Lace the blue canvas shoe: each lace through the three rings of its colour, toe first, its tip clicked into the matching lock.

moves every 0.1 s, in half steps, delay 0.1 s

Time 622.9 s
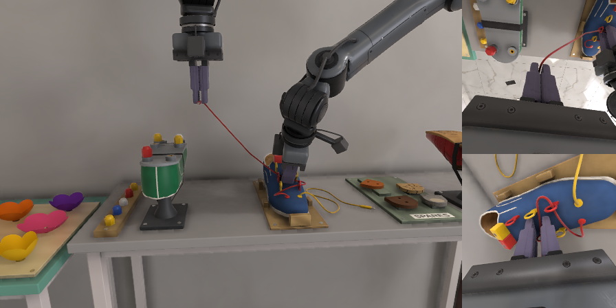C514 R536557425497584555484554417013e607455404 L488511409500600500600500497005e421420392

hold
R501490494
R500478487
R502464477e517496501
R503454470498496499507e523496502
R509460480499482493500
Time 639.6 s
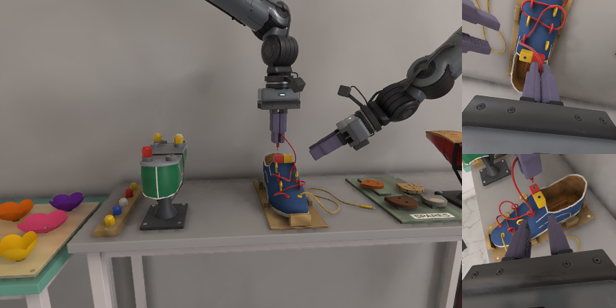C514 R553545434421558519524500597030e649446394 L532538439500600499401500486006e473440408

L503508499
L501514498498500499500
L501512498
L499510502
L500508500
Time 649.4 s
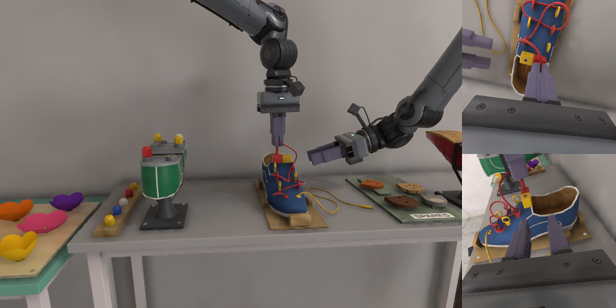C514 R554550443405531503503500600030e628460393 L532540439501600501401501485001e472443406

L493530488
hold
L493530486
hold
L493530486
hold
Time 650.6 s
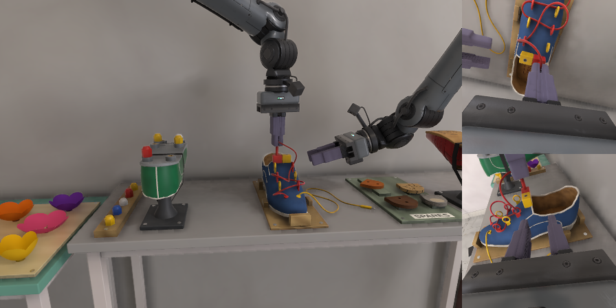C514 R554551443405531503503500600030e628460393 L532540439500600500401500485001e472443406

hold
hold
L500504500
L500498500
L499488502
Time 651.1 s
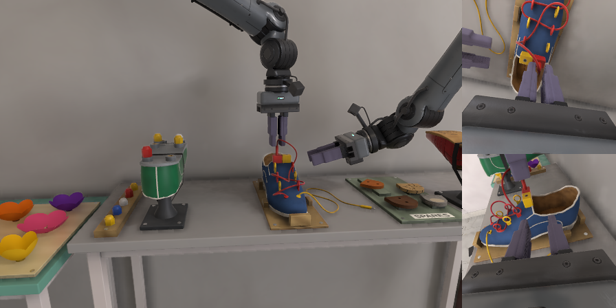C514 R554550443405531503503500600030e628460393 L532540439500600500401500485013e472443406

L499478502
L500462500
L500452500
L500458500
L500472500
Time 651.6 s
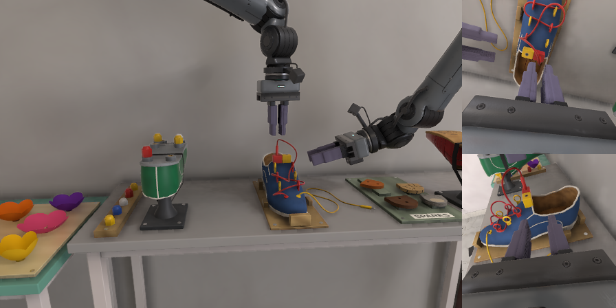C514 R554550443405531503503500600030e628460393 L532531439501600501401501485013e469440408

L498488499
hold
L500500500
hold
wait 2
R504500497498502495494 L499500497499508502507e502492505
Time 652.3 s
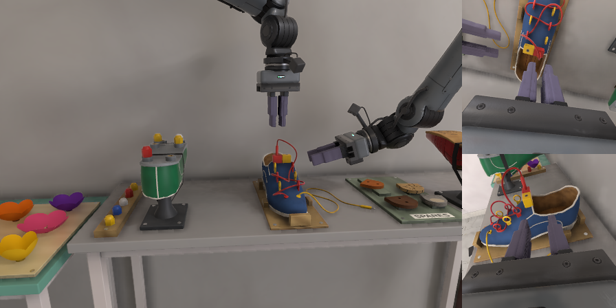C514 R554551443405531503503500600030e628460393 L532528439500600500401500485013e469439408

R508502493497504488500 L495500496498516504500e503486508
R519502487496508476500 L492500494496526505500e503474512
R525502479492512465500 L486498491496538505500e504462520
R531504472491512458500 L485496491495546506500e507454523
R534504470491512454500 L479498488492550507500e511452523
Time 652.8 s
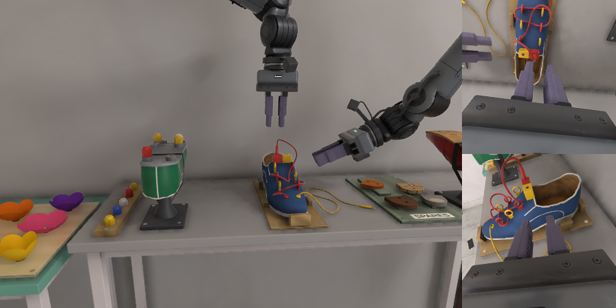C514 R559551439414551508511503599024e643448397 L529528437496600498401497510020e470431413

R535502468489514453500 L479498488492550507500e511456518
R535502468489514453500 L479496488494550508500e515460516
R535502468490514451500 L479496488494550508500e516470512
R539500469490514451500 L480498491494550508500e512478508
R539500469489514453500 L480498491494550508500
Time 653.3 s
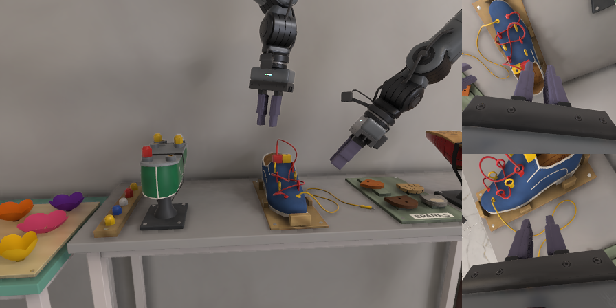C514 R569551430447584511526504596024e651435401 L524527434487599496418492556020e473421416

R537504469489516453500e475482530 L480496491494550508500
R531522472489516453500 L481496489492550507500
R527542480488514455500 L480496491494550508500
R518558486488512464500 L480498491495550506500
R507564494489510475500 L481498489495550506500
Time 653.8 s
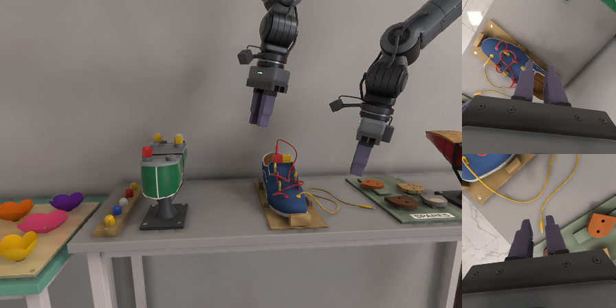C514 R578558423488599505540500591024e638437408 L518526431478598499455491589020e475417418

R502550496492506483500 L480496491494550508500e506478505
R501530498496504489500 L482496492494552508500
R502514501498502495500 L484498492494550508500
L483498490492550507500
L484496492493548506500
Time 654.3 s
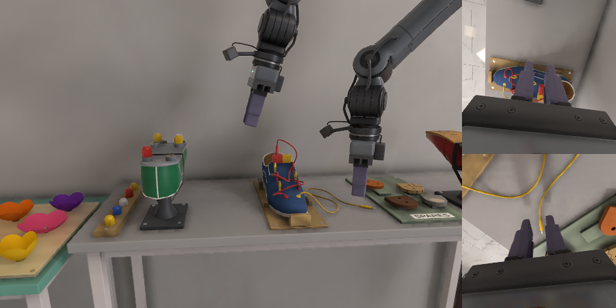C514 R579567422500600500545500590024e629443409 L513525428472596505503496600020e476412419

L483498494495542506500
L489500495497530505500
L495498496498518504500
hold
L500500500500502500500
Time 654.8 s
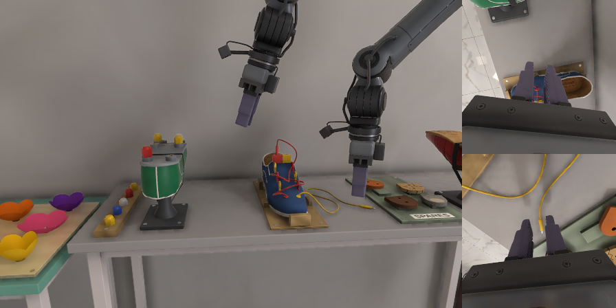C514 R579567422500600500545500590024e629443409 L510525427470595510533500594020e476410419

hold
hold
R500508500500502500492
R502518501500504500500
R503526499500506500500
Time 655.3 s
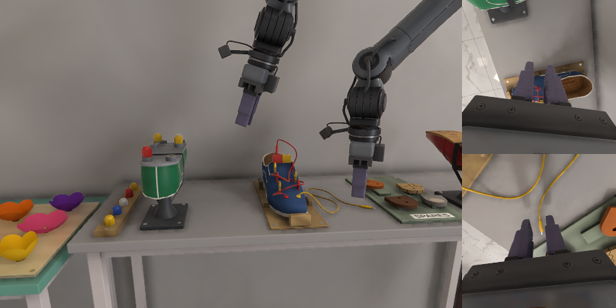C514 R579569422500600500546500589024e628444409 L510525427470595511533500594020e476410419

R504530502500508500500
R502526501
R500518500
R500514500
R500510500
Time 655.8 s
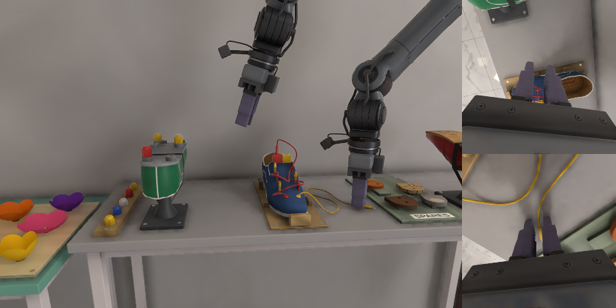C514 R580575422500600500549500587016e625448407 L510525427470595511533500594020e476410419

hold
R500502500
R500500500500502500484
hold
hold
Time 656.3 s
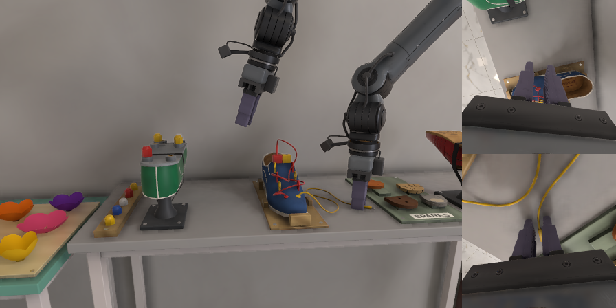C514 R579576422500600500550500587016e625448406 L510525427470595511533500594020e476410419

hold
hold
hold
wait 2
R500490500 L500502500500506500500
R500476500 L500504500502514501500
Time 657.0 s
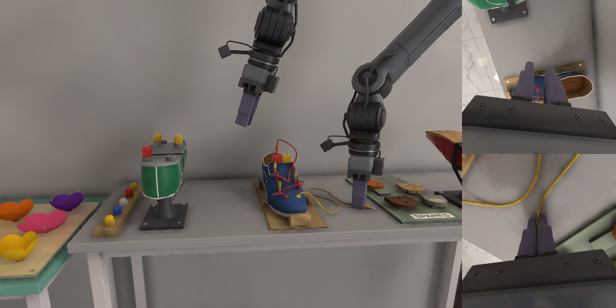C514 R579576422500600500550500587006e625448407 L510525427470595511534500594020e476410419

R500460500499502502500 L502508501505526503500
R497448496499506502500 L502512501507538503500
R486450491502522505500 L504514502506546505500e503508499
R474462486502538510500 L502514501506550505500e486520496
R469472481503546512500 L504516497507550503500e470530493
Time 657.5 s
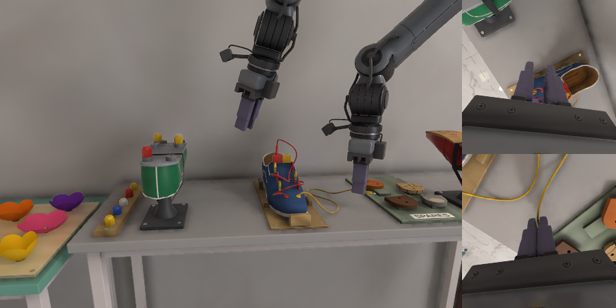C514 R577564421497600501560501580006e633443407 L510528428473593525563497578020e476412419

R467478480504548515500 L505516498507550503500e463536489
R467480480504550515500 L506514501507550503500e462534487
R466480482502550514500 L506514501509552504500e456530486
R466480482502548514500 L504516500509552504500e454526485
R469480481503548512500 L505516498507550503500e454516485
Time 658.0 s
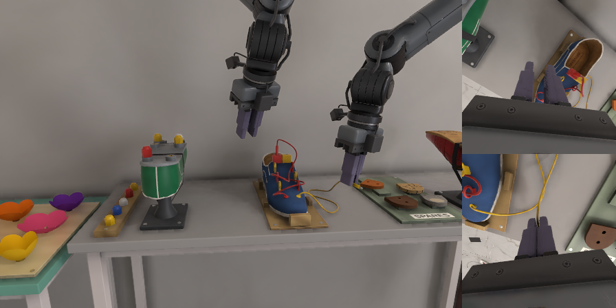C514 R568558416486599509589509544006e641446400 L512532427486590542592496538020e465421415

R471480482505550513500 L508516497507550503500e455506488
R467480485505550513500 L508516497507552503500e460496490
R468480483502548514500 L509516495508552502500e467486496
R470480484504548515500 L508514497507552499500e476478500
R472482485505550513500 L508514497507552499500e480480500
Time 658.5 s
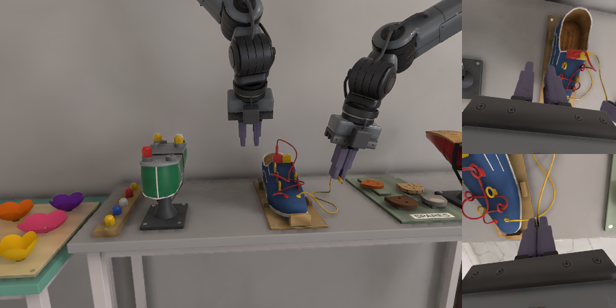C514 R559552411480596520598521499006e644451393 L514537426506586550600498490020e456420413

R471484486506550511500 L509514495506552496500e462500487
R471486491507548510500 L510514493505552494500e441522470
R472492494509548509500 L510514493506552492500e440522468
R476496500513550506500 L510514493506554492500e454522470
R480500504512550503500 L511514494508554493500e463518474
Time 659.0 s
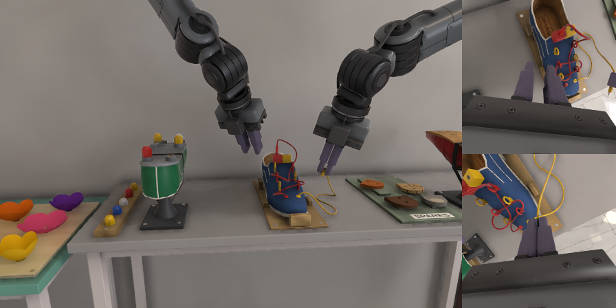C514 R552548408484592536584532456006e640459387 L516541425534582546583497444020e443423407

R480504506513548501500 L511512492506552492500e475512482
R481506507513548500500 L510514489504552491500e481512484
R481504509515550500500 L507514490506552492500e482514483
R481504507515550500500 L508514488505552494500e483514483
R481506507513548500500 L506516487505550494500e491516487
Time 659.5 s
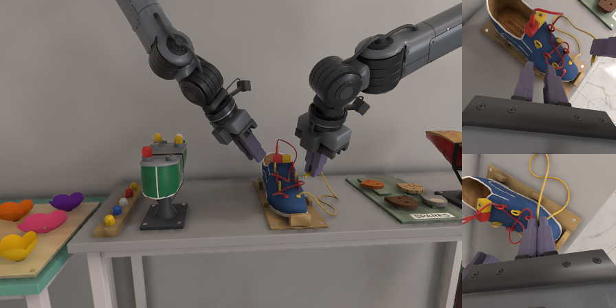C514 R546549410504586551554541426006e625465388 L519544422558577527545497411020e437427402

R482506505513548500500 L505514489505550494500e496518489
R480504504513550500500 L506514487505548494500e500518491
R482504505513548500500 L504512491503542493500e505518494
R485506504511540501500 L502508492503530495500e506512496
R490510507509532500500 L502504496501518498500e504506500
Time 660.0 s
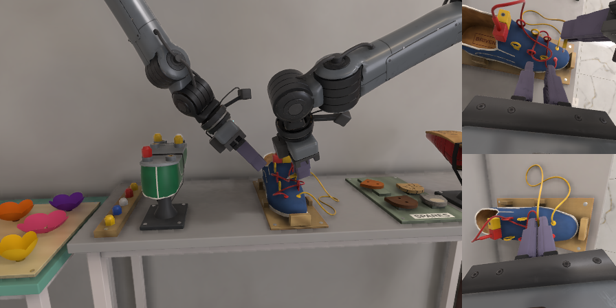C514 R541551411529579553516551416006e606471384 L520548419569572502503499400020e438432400

R499514513504520500500 L502502496500510500500
R505518518502510501500
R509516519 L502500501
R507514514
R504508506
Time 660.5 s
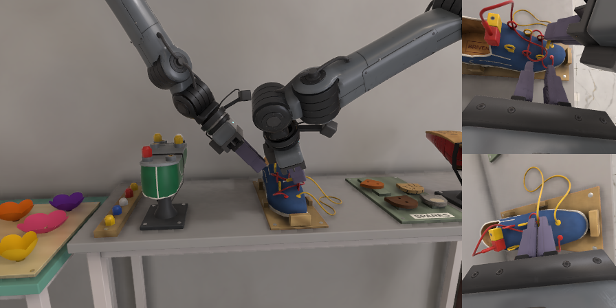C514 R542555415536578552504554416006e602472382 L520549419569572498497500400020e438432400

hold
hold
hold
R496504505501498503500
R492508507500496504500
R489508506499498506500
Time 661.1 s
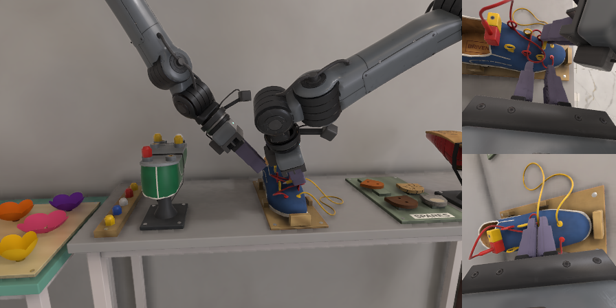C514 R541556417534578552505554416006e602472382 L520549419569572498497500400020e438432400

R486508502500502509500
R485508500500504509500
R487508500499502511500 L500502500500500500493
R488506503500502513500 L504510502501504503500
R490506502500500518500 L511520501501508503500e517518501
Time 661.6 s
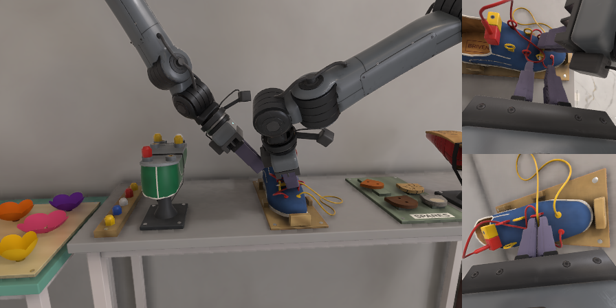C514 R537558417527581552497554416006e602473381 L521550419569573497496500400014e439433401

R495506502501498521500 L515534500500512504500e527530499
R496504500501498521500 L518544500499516506500e539534501
R496504500501498522500 L518534500500512504500e533528500
R495504502501498522500 L512522499500506504500e522520499
R496504500502500519500 L510518498e513518495
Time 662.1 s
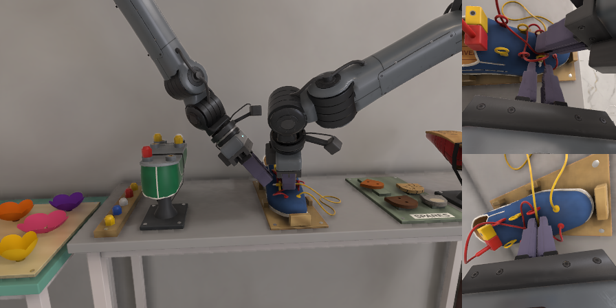C514 R536560418509585553488553416006e610473380 L525558419565575490485500401013e447440400

R496502500502500514500 L511514501e510518493
L508512497e508516493
L507508499e505512494
R497500501499500502500 L503506499
hold
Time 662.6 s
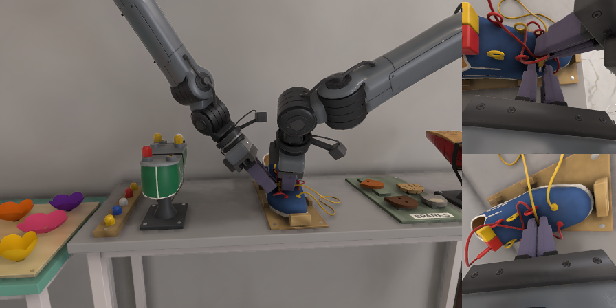C514 R535560418504585553484553417006e612473379 L527561418565576490485500401013e449444399

R500500500
L499498502500500500487
hold
hold
hold
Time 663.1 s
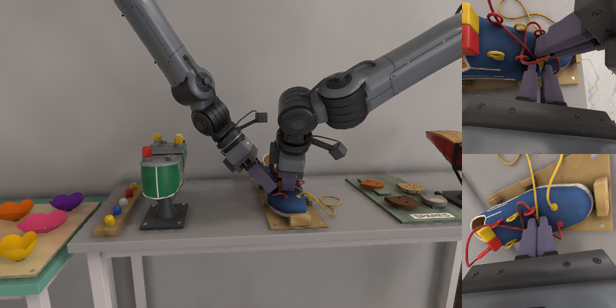C514 R535560418504585553484553417006e613473379 L527561418565576490485499401006e449444399

hold
hold
hold
hold
R500500500500500500510
R500500500500500500507
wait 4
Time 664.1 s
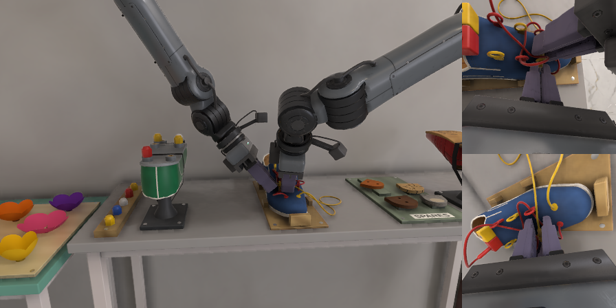C514 R535560418504585553484553417016e613473379 L527561419565576490485500401006e449444399

R500502500500498500500 L496500498
R502502501500496504500 L491500500
R504502502501496507500 L483498503502500501500
R505504503501496507500 L480496504501500503500
R504504502502496505500 L474494503501500512500
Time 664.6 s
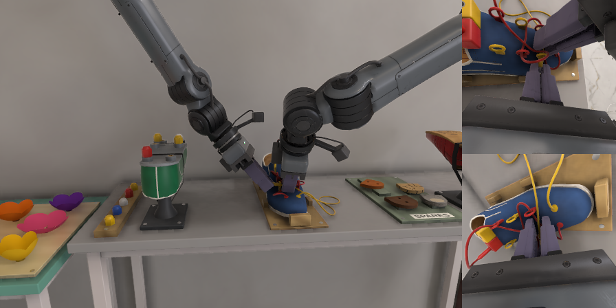C514 R536560418498584554484553417013e616472379 L524561419564576490485500401006e447443399

L471488504504500524500
L465484504504496533500e484464515
L461486497503488537500e480474506
L459496490498476532500e478488494
L463508480495462524500
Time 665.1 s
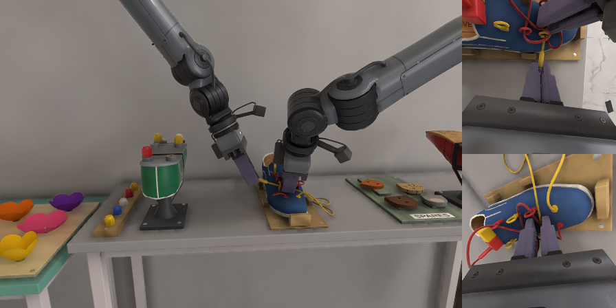C514 R536560418497584554484553417013e616472379 L514558419541591497495499400006e442436401

L464520472495452520500
L467522471496450518500
L465522471496450518500
L465520471496450518500
L466520473495452515500
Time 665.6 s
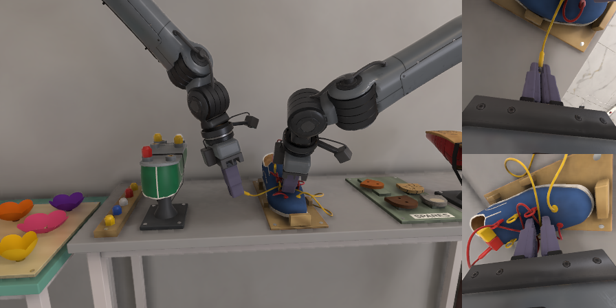C514 R536561418497584554484553417013e616472379 L504564411522597508542498409006e437441394

L473520478496460514500
L481524484498472510500
L493528492500486504500
L499528497499494502500
L502524501
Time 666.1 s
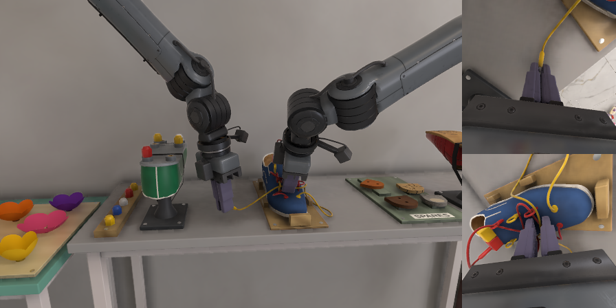C514 R536561418497584554484553417013e616472379 L499571407512599510562500422006e438447390

L501516503500500500528
L502506501
hold
hold
hold
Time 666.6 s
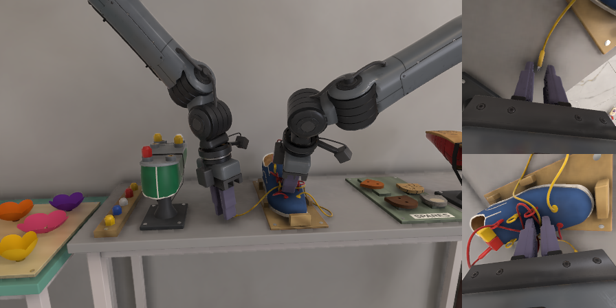C514 R536561418497584554484553417013e616472379 L499573407512599510562500422033e440448390

hold
hold
hold
hold
hold
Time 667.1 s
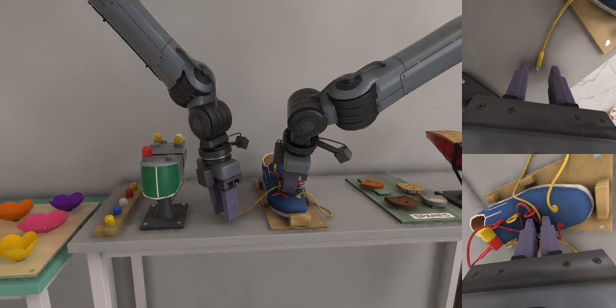C514 R536561418497584554484553417013e616472379 L499573407512599510562500422034e440448390

hold
hold
hold
hold
hold
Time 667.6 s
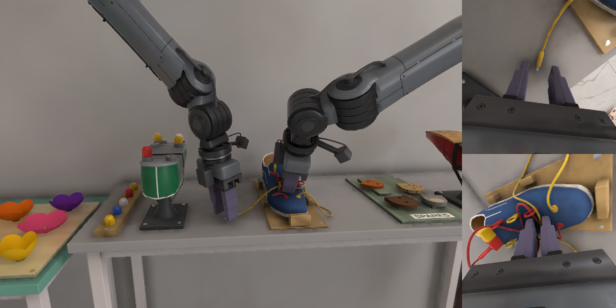C514 R536561418497584554484553417013e616472379 L499573407512599510562500422034e440448390

L506504505498502504482
L511506510494504508500
L518508513492506512500
L521510516491508514500
L521510516490508511500
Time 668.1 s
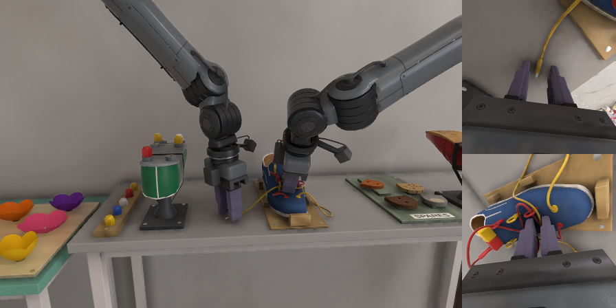C514 R536561418497584554484553417013e616472379 L503575410505600504558501419017e449450394

L517508515491506509500
L511506510497504507500
L511504505
hold
L504500502
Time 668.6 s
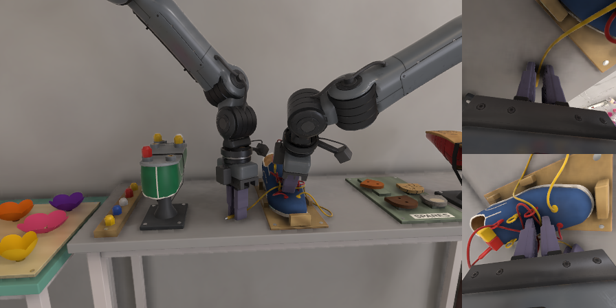C514 R536561418497584554484553417013e616472379 L506576412500600500556501417016e457451396

L502500501500500500484
hold
hold
hold
hold
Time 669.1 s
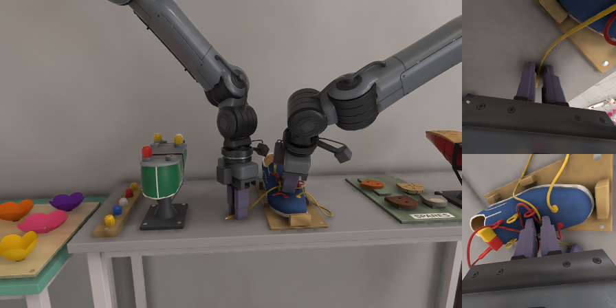C514 R536561418497584554484553417013e616472379 L506576412500600500556501417006e457451396

hold
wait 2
L497488501500498500500
L495474502500496500500
L487452505500492500500
L480432504500488500500
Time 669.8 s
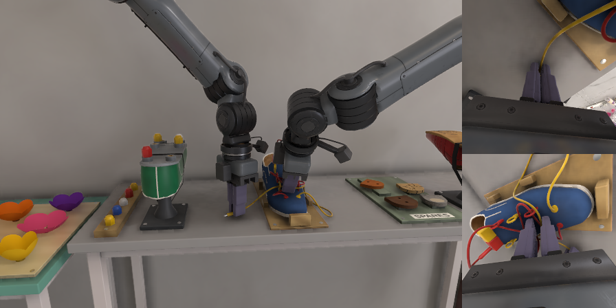C514 R536561418497584554484553417013e616472379 L505572412500600501558501418006e452448397

L472416498498484499500
L470408493497478501500
L467406487499474502500
L465408481500474500500
L463408476498474499500e440448487
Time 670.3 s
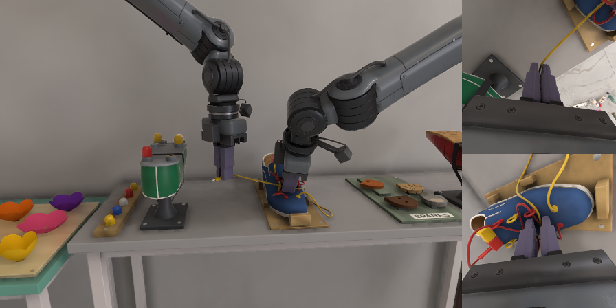C514 R536561418497584554484553417013e616472379 L497547411500600501572501431006e434436395

L463408476497472501500
L462408478499470502500
L460412477499468502500
L460418477498466499500
L458424476498464499500
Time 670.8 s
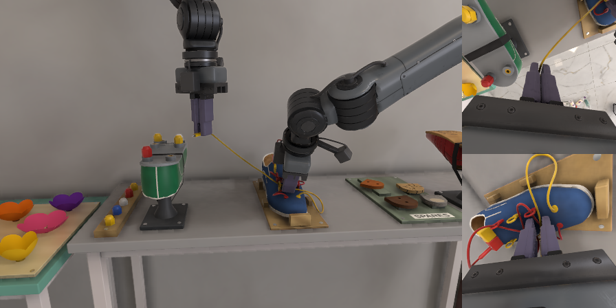C514 R536560418497584554484553417013e616472379 L486522404500600500589500454006e419422389

L457428478499462502500e457452469
L459434479499464502500e463442474
L461438480497466501500e463444470
L463442480498468499500e471446467
L474458486500476500500e479458475
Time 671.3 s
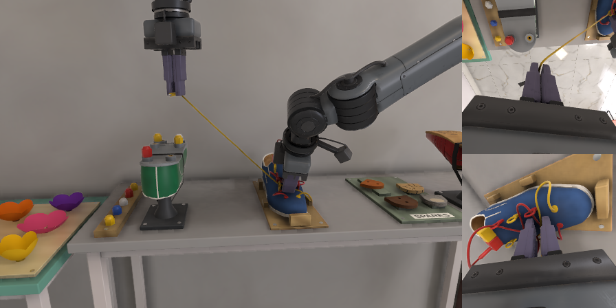C514 R536561418497584554484553417013e616472379 L475503398500600500599500487006e408407379

L485474491500484500500e487480481
L494488495
hold
hold
hold
hold
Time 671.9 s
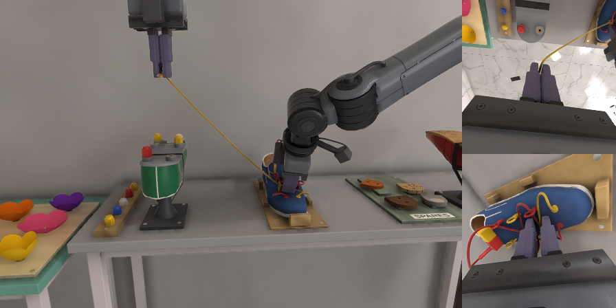C514 R536561418497584554484553417013e616472379 L472498396500600500600500497006e406405377

R503492495
R504480486
R502464477
R502454472500496500508
R509458485501482494500
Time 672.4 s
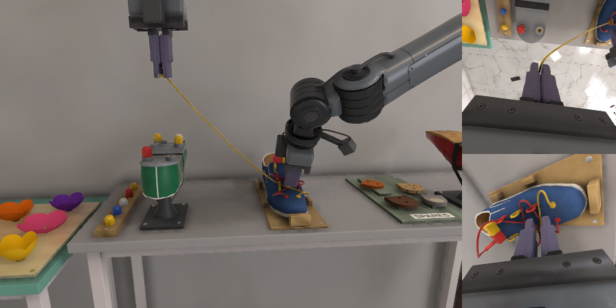C514 R536553413496584554485553417013e620470382 L472498396500600500600500497006e406405377

R518468500500464487500
R521476512499454484500
R521482516499452484500 L500500500
R520486518500450482500
R522486519500450482500
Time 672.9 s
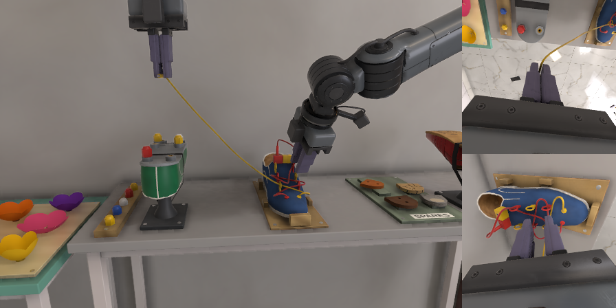C514 R542547416487586550529552419021e632464386 L472498396500600500600500497006e406405377

R523486517499450484500
R523486517499450484500
R523486517500450482500e529468522
R523486517500450482500 L502502501500498500500
R523486517500450485500 L509508504503492499500
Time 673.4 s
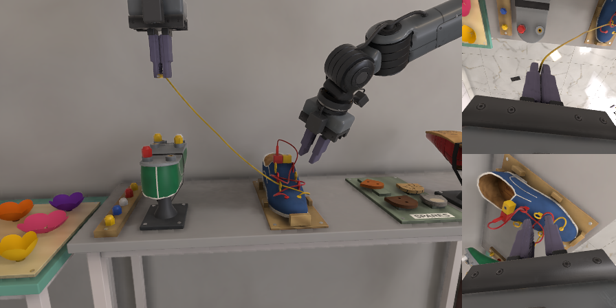C514 R548542420479589541571543444021e641456390 L472498397500600500600500497006e406405377

R522488515500450485500 L520516505505486498500
R518490513504448486500 L538532509509474495500
R514494513509448491500 L554548516514462493500
R507498512513450495500 L564558519517456492500
R502502510516452499500 L569560521519452491500
